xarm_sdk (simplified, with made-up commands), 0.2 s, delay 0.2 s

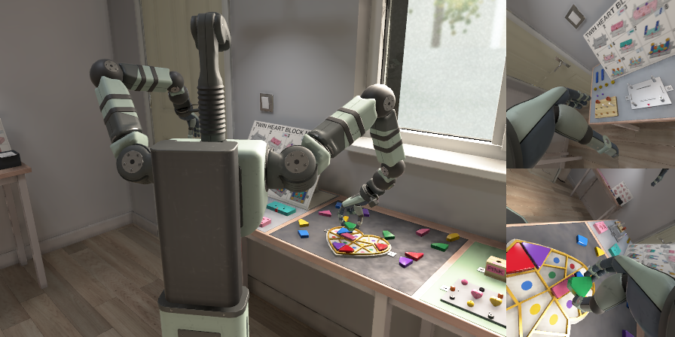R 359 -380 58, 1 0 -100, 43 90 0, 35, tips 13 13 104, 20 62 106, 5 61 105, -8 34 49. L 524 202 308, 0 0 -100, -100 0 0, 81, tips 13 10 103, 18 -89 104, 3 -89 105, -11 -90 102. Base. Camera -914 -262 661, 94 16 -31, 16 -99 -2
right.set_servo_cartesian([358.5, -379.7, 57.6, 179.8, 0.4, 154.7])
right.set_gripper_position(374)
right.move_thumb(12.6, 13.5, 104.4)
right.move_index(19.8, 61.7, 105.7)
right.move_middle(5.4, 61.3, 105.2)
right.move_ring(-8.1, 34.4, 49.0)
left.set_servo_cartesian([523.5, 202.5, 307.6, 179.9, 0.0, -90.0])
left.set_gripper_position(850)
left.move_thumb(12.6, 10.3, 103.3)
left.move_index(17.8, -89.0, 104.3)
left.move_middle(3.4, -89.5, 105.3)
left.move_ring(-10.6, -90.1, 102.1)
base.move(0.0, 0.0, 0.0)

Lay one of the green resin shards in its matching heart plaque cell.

right.set_servo_cartesian([319.7, -363.9, 40.8, 180.1, 0.2, 146.5])
right.set_gripper_position(220)
right.move_thumb(13.6, 20.5, 103.5)
right.move_index(19.1, 57.8, 105.1)
right.move_middle(5.5, 57.6, 104.3)
right.move_ring(-8.1, 35.6, 47.9)
left.set_servo_cartesian([524.0, 202.3, 307.5, 179.9, 0.0, -90.0])
base.move(-0.1, -0.1, 0.0)
